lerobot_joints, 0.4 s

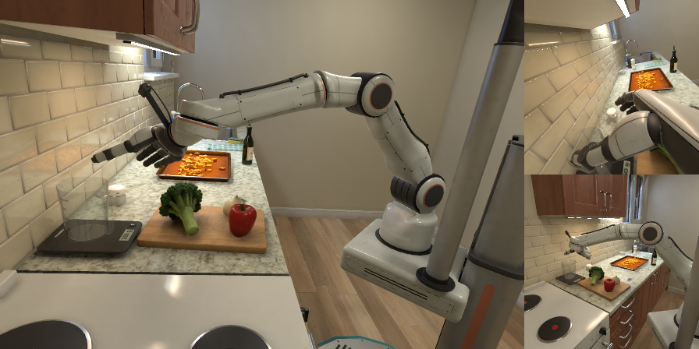R joints -59 37 69 -82 68 135, 641 600 229, 57 51 -64, 67 -74 1, 136, tips 65 3 175, 32 170 166, 5 168 172, -18 163 166, -40 154 141. Torso joints 521. Camera -99 975 483, 58 -75 -32, -77 -63 9
{"j1.pos": -59.0, "j2.pos": 37.0, "j3.pos": 69.2, "j4.pos": -82.1, "j5.pos": 67.8, "j6.pos": 134.9, "grip.pos": 100, "thumb_x.pos": 65.0, "thumb_y.pos": 3.1, "thumb_z.pos": 175.2, "index_x.pos": 31.7, "index_y.pos": 170.1, "index_z.pos": 165.7, "middle_x.pos": 5.4, "middle_y.pos": 168.1, "middle_z.pos": 171.8, "ring_x.pos": -18.3, "ring_y.pos": 162.8, "ring_z.pos": 166.2, "little_x.pos": -40.0, "little_y.pos": 154.2, "little_z.pos": 141.1, "t1.pos": 520.7}

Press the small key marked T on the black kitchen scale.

{"j1.pos": -59.0, "j2.pos": 37.0, "j3.pos": 69.2, "j4.pos": -82.1, "j5.pos": 67.8, "j6.pos": 134.9, "grip.pos": 32, "thumb_x.pos": 83.9, "thumb_y.pos": 144.6, "thumb_z.pos": 107.5, "index_x.pos": 38.4, "index_y.pos": 204.1, "index_z.pos": 137.4, "middle_x.pos": 6.1, "middle_y.pos": 215.1, "middle_z.pos": 147.3, "ring_x.pos": -24.7, "ring_y.pos": 201.5, "ring_z.pos": 142.6, "little_x.pos": -56.0, "little_y.pos": 171.8, "little_z.pos": 124.3, "t1.pos": 520.7}
